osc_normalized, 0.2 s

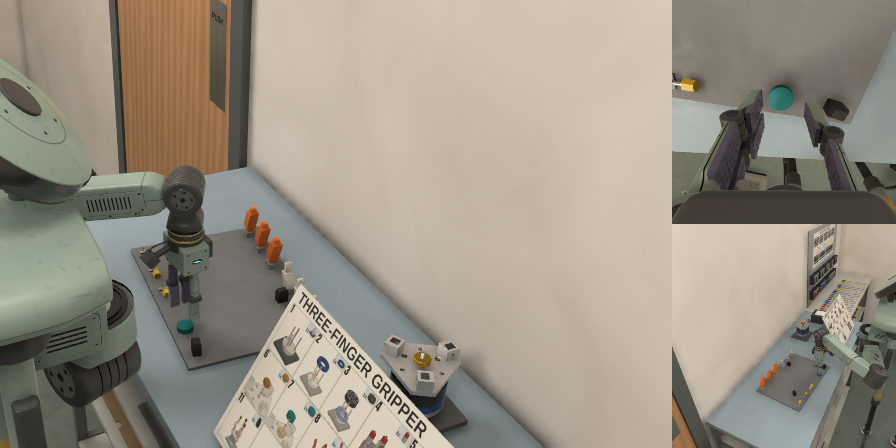R 464 200 72, 0 0 -100, 7 -100 1, 42. Base. Camera -15 -936 1014, 49 70 -52, 84 -53 9

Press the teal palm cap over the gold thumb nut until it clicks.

[-0.009, 0.011, -0.060, 0.000, 0.000, 0.000, 0.29, 0.000, 0.000, 0.000]
